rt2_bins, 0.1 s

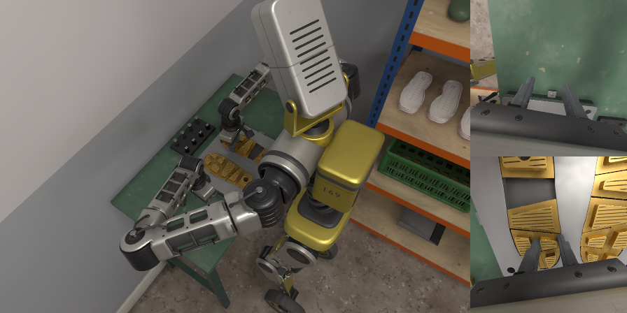R 372 -90 43, 0 0 -100, -13 99 0, 33. L 319 184 92, 0 0 -100, 99 -13 0, 50. Base. Camera -154 539 1169, 36 -43 -83, -83 -55 -8

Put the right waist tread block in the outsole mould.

0 129 127 133 128 128 127 179 128 128 128 128 128 128 138 128 128 128
